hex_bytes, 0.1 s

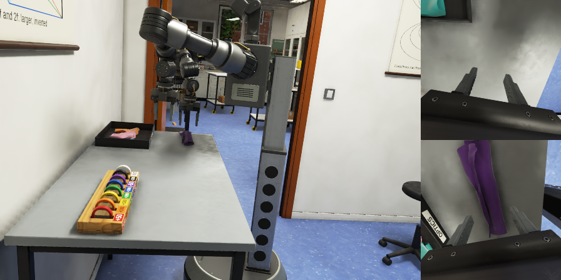R -87 371 1790, 0 100 -1, 100 0 9, 77. L -179 282 1444, 0 100 0, 99 0 -11, 56. Base. Camera 464, 2 25 97, 100 -9 0

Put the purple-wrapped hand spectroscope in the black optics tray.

7F380486D8008008004CE8008008008008008007D8800800800
